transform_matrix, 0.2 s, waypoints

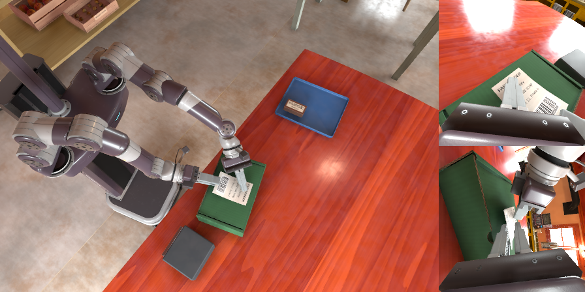R 625 -34 122, 93 23 -27, 28 1 96, 15. L 725 -15 115, 54 -62 -57, -75 -66 0, 0. Base. Camera 790 -323 1122, -19 38 -90, 92 38 -3
right matrix: -0.222 0.277 0.935 0.625 0.974 0.010 0.228 -0.034 0.054 0.961 -0.272 0.122; gripper: 0.015
left matrix: 0.377 -0.754 0.538 0.725 -0.430 -0.657 -0.619 -0.015 0.820 0.002 -0.572 0.115; gripper: 0.000
base: 0.000 0.000 0.000

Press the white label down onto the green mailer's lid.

right matrix: -0.222 0.277 0.935 0.607 0.974 0.010 0.228 -0.043 0.054 0.961 -0.272 0.125; gripper: 0.020
left matrix: 0.385 -0.754 0.532 0.724 -0.434 -0.657 -0.616 -0.015 0.814 0.006 -0.580 0.110
